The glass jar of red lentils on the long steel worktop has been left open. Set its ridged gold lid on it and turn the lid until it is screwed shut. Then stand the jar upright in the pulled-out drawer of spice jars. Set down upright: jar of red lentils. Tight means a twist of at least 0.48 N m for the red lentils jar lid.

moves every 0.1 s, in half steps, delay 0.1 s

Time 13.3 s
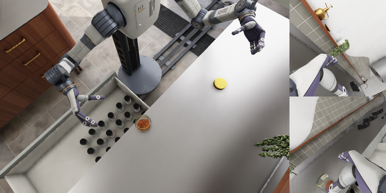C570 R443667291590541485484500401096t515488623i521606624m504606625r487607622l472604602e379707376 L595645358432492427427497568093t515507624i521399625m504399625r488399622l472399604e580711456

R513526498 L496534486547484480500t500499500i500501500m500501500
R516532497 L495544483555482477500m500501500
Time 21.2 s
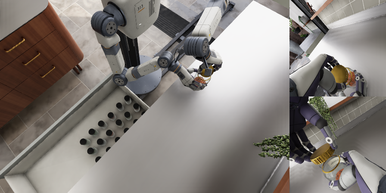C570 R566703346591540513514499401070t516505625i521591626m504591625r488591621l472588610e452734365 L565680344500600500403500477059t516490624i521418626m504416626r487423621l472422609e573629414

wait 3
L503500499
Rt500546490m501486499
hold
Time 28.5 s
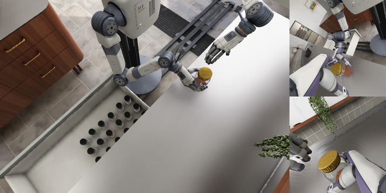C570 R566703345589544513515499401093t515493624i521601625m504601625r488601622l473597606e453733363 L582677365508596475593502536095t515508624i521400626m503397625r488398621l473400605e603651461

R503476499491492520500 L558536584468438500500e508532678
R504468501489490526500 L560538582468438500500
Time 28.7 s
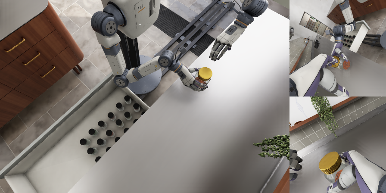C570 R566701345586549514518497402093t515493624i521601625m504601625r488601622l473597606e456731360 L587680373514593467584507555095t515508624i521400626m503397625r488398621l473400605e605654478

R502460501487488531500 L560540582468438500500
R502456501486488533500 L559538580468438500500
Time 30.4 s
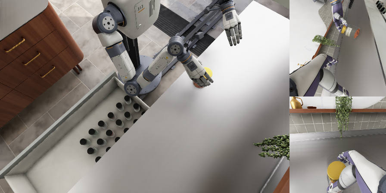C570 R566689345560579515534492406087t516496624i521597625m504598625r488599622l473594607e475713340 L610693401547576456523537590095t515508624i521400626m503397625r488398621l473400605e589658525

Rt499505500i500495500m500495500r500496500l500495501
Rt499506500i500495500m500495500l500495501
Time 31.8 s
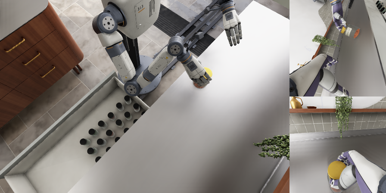C570 R565688345560579515534492406060t515512624i521586625m504587625r487582622l472588609e474713340 L610693401547577457523537590095t515508624i521400626m503397625r488398621l473400605e589658525

R462458470500506500500m501483497l500498501
R448454444500512500500t504544487r501494499
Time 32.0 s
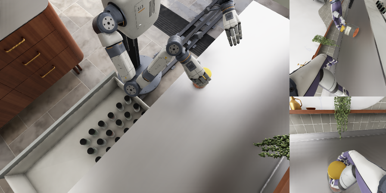C570 R562684343560579514532492406059t515511624i521585625m504586625r487580622l472587610e474711338 L610693401547577456523537590095t515508624i521400626m504397625r488398621l473400605e589658525

R441464409500522500500
R437476385500530500500l500501500e452482462
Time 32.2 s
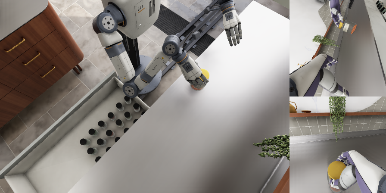C570 R557681335561579510527492404059t515511624i521585625m504586625r487580622l472586610e472710335 L610693401547576456523537590095t515508624i521400626m503397625r488398621l473400605e589658525

R435484371500536500500e444484461
R425486374498536499500e440486466
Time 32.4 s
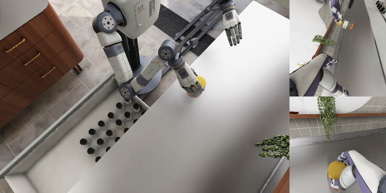C570 R550679322562579503515492401059t515511624i521585625m504586625r487579622l472587610e466708331 L610693401547576456523537590095t515508624i521400626m503397625r488398621l473400605e589658525

R415490379500538500500e438490472
R403490390500536500500e432492476
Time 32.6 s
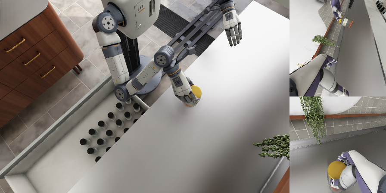C570 R543678310562579496503492400059t515511624i521585625m504586625r487580622l472587610e460707329 L610694401547577456523537590095t515508624i521400626m504397625r488398621l473400605e589658525

R394494397500536500500e424494482 L500498500
R385496405497536501500e418496486
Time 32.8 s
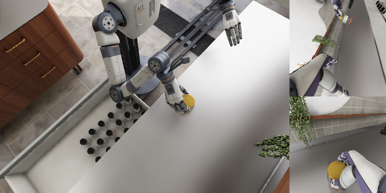C570 R532677300561579489491493401059t515511624i521585625m504586625r487579622l472587610e453707327 L610693401547577456523537590095t515508624i521400626m504397625r488398621l473400605e589658525

R380498414497534501500e416496492
R376498419500534500500e415496496
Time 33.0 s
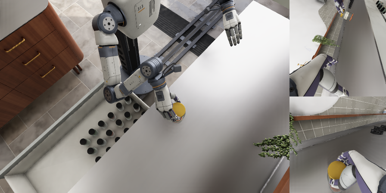C570 R521677291559579481480492402059t515511624i521585625m504586625r487579622l472587610e445706326 L610693401547576456523537590095t515508624i521400626m503397625r488398621l473400605e589658525

R373498422500534500500
R371498427500534500500
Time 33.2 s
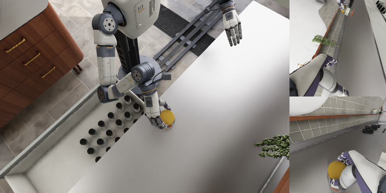C570 R509677283557578475469492405059t515511624i521585625m504586625r487579622l472587610e437706326 L610693401547576456523537590095t515508624i521400626m504397625r488398621l473400605e589658525

R367498432499536502500
R364498442499536502500
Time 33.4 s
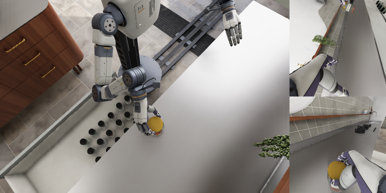C570 R496677276554578469458492409059t515511624i521585625m504586625r487579622l472587610e429706327 L610693401547576456523537590095t515508624i521400626m503397625r488398621l473400605e589658525

R361498449499536502500
R356500458500534500500e425502527
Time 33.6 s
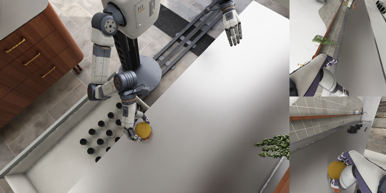C570 R482677270549579462448492415059t515511624i521585625m504586625r487579621l472587610e422706329 L610693401547576456523537590095t515508624i521400626m504397625r488398621l473400605e589658525

R356500469500534500500
R354498476500534500500
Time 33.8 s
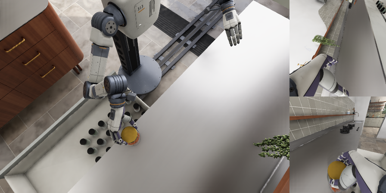C570 R468677267545578457439492421059t515511624i521585625m504586625r487579622l472587610e415706332 L610693401547576456523537590095t515508624i521400626m503397625r488398621l473400605e589658525

R354498481499534502500
R353506485499534502500
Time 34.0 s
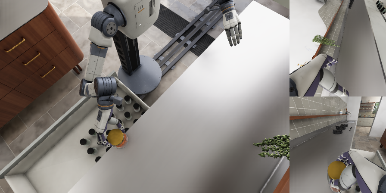C570 R453677265540578453431492428059t515511624i521585625m504586625r487579622l472587610e411708336 L610693401547576456523537590095t515508624i521400626m503397625r488398621l473400605e589658525

R353518489499534502500e462522548
R358534495500534500500e468530556
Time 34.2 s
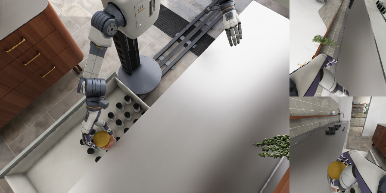C570 R439678263534578448423492437059t515511624i521585625m504586625r487579622l472587610e407710340 L610693401547576456523537590095t515508624i521400626m503397625r488398621l473400605e589658525

R362550501500532500500e473538565
R368570507500530500500e484548577
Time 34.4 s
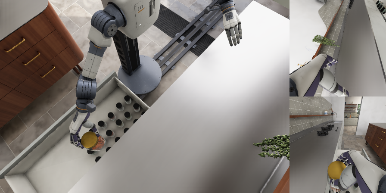C570 R425682263529578445417492445059t515511624i521585625m504586625r487579622l472587610e405713346 L610693401547576456523537590095t515508624i521400626m504397625r488398621l473400605e589658525

R378586510500528500500e489550585
R386600511500526500500e496548590
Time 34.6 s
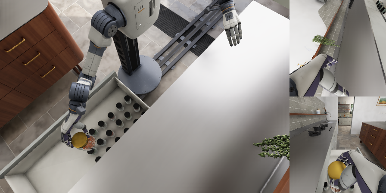C570 R413690264524578442412492453059t515511624i521585625m504586625r487579622l472587610e403718354 L610693401547576456523537590095t515508624i521400626m503397625r488398621l473400605e589658525

R394606507501524503500e502542585
R400610501501522503500e505536576
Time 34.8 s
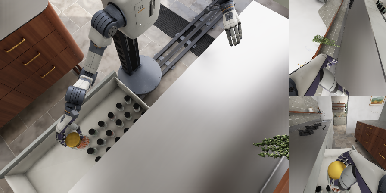C570 R402700264519578441409492460059t515511624i521585625m504586625r487579622l472587610e403722363 L610693401547576456523537590095t515508624i521400626m503397625r488398621l473400605e589658525

R403614494499520502500e507528564
R408616485500518500500e509522548
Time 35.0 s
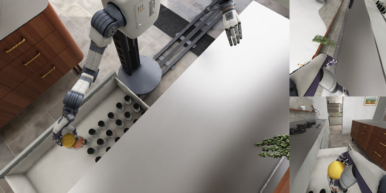C570 R392711264515579440406492466059t515511624i521585625m504586625r487579622l472587610e404725369 L610693401547577456523537590095t515508624i521400626m503397625r488398621l473400605e589658525

R411616475500516500500e509514529
R416616468500514500500e509508512
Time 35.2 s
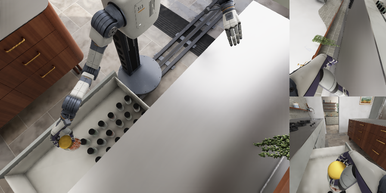C570 R383723262512579439404492471059t515511624i521585625m504586625r487579622l472587610e405726372 L610693401547576456523537590095t515508624i521400626m504397625r488398621l473400605e589658525

R421614464500512500500e507504498
R431604467498510499500e507500487
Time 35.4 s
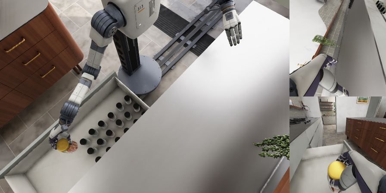C570 R375734259509579439403492475059t515511624i521585625m504586625r487579622l472587610e405727372 L610693401547576456523537590095t515508624i521400626m503397625r488398621l473400605e589658525

R443586469498508499500e505498480
R457564477500508500500e505496480
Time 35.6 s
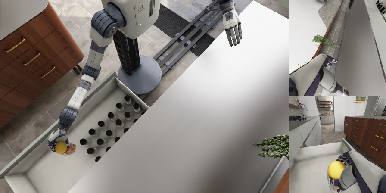C570 R369743256508578439403492478059t515511624i521585625m504586625r487579622l472587610e405727371 L610693401548576456523537590095t515508624i521400626m503397625r488398621l473400605e589658525

R472542484
R486524491
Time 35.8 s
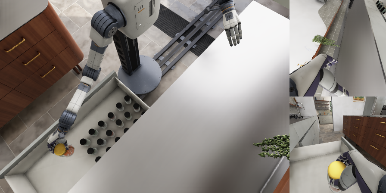C570 R365748254506579439402492480059t515511624i521585625m504586625r487579622l472587610e406726369 L610693401548576457523537590095t515508624i521400626m503397625r488398621l473400605e589658525

hold
hold
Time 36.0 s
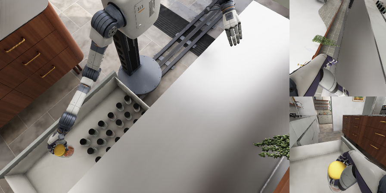C570 R364749254506579439402492480059t515511624i521585625m504586625r487579622l472587610e406726369 L610693401548576457523537590095t515508624i521400626m503397625r488398621l473400605e589658525

hold
hold
hold
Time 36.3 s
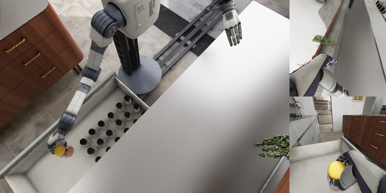C570 R365749254506579439402492480059t515511624i521585625m504586625r487579622l472587610e406726369 L610693401548577457523537590095t515508624i521400626m504397625r488398621l473400605e589658525

R501496498
hold
hold
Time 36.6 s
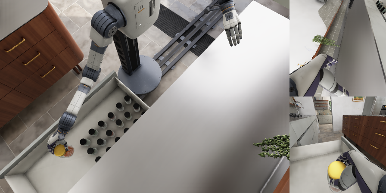C570 R365749253506579439402492480059t515511624i521585625m504586625r487579622l472587610e406726368 L610693401548577457523537590095t515508624i521400626m503397625r488398621l473400605e589658525

hold
R501510503
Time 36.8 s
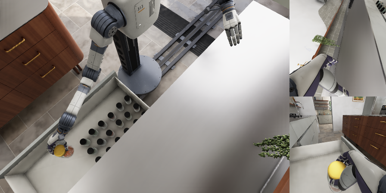C570 R365749253506579439402492480059t515511624i521585625m504586625r487579622l472587610e406726368 L610693401548577457523537590095t515508624i521400626m503397625r488398621l473400605e589658525

R502524505
R505548510
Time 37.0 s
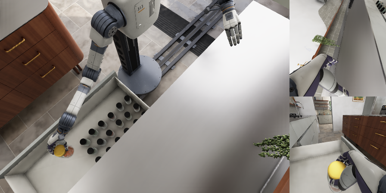C570 R365750254506579439402492480059t515511624i521585625m504586625r487579622l472587610e406726369 L610693401548576457523537590095t515508624i521400626m503397625r488398621l473400605e589658525

R507566511
R506580508
